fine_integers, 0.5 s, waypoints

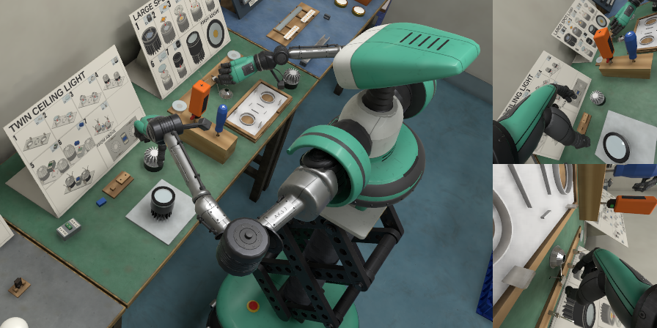R 585 -192 44, 79 -1 -61, 2 100 1, 17, tips 15 25 124, 15 69 126, 6 43 74, -10 40 66, -21 39 60. L 447 322 222, 1 0 -100, -81 58 -1, 83, tips 15 2 125, 24 -95 125, 7 -96 125, -10 -41 66, -21 -39 59. Base. Camera -141 1099 1384, 25 -59 -77, -80 -57 18
58499,-19205,4427,318,22319,5,1678,1496,2455,12425,1545,6931,12564,613,4335,7436,-968,4014,6616,-2124,3904,5952,44725,32156,22173,-14369,27864,-66,8274,1478,227,12459,2412,-9508,12508,657,-9585,12502,-1005,-4052,6634,-2103,-3921,5930,0,0,0

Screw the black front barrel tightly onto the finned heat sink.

60190,-19262,1980,583,22230,-152,1660,1480,2433,12402,1487,6929,12480,592,4340,7488,-979,3964,6579,-2076,3914,5919,44723,32142,22177,-14368,27866,-68,8264,1475,217,12461,2415,-9600,12513,654,-9592,12521,-1010,-4011,6580,-2152,-3952,5893,-3,-1,1
